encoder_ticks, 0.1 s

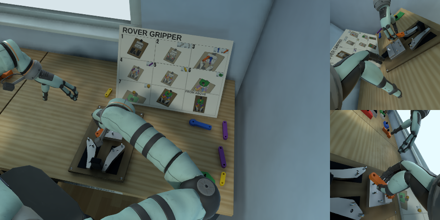R joints 70 41 -66 115 83 -62 22, 402 34 95, 7 5 -100, 15 99 6, 11, tips 13 27 104, 18 50 105, 4 51 105. L joints 22 54 -4 136 101 -103 35, 381 214 139, 0 0 -100, -66 75 0, 81, tips 13 10 103, 18 -89 104, 3 -90 105. Torso joints 244. Base. Camera 132 -392 785, 52 35 -78, 60 -80 4
2844,2514,1292,3354,2992,1340,2293,11,13,27,104,18,50,105,4,51,105,2294,2659,2004,3593,3200,877,2446,81,13,10,103,18,-89,104,3,-90,105,244,0,0,2048

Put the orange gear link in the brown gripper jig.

2876,2479,1267,3305,3139,1325,2134,0,14,40,100,17,41,102,4,46,103,2294,2659,2004,3593,3201,877,2446,81,13,10,103,18,-89,104,3,-89,105,244,0,0,2048
